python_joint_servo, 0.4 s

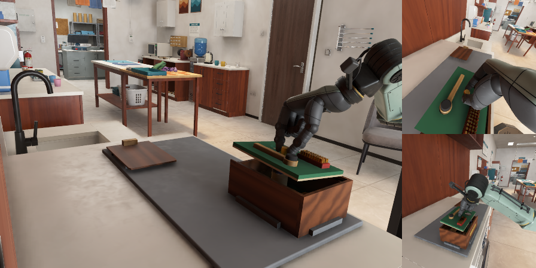R joints -41 14 106 -45 -102 100, 580 236 152, 42 18 -89, 41 -91 0, 4, tips 20 38 148, 22 69 150, 8 54 76, -13 52 68. Torso joints 823. Base. Camera 886 868 371, -16 -95 -28, -99 16 4
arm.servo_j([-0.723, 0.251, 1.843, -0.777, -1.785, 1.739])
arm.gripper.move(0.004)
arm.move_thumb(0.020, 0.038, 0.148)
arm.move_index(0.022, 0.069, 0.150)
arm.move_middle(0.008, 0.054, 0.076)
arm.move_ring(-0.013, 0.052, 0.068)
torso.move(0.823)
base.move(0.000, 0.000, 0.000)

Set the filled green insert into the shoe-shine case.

arm.servo_j([-0.708, 0.233, 1.860, -0.740, -1.761, 1.731])
arm.gripper.move(0.000)
arm.move_thumb(0.022, 0.057, 0.143)
arm.move_index(0.025, 0.052, 0.144)
arm.move_middle(0.008, 0.053, 0.076)
arm.move_ring(-0.013, 0.051, 0.068)
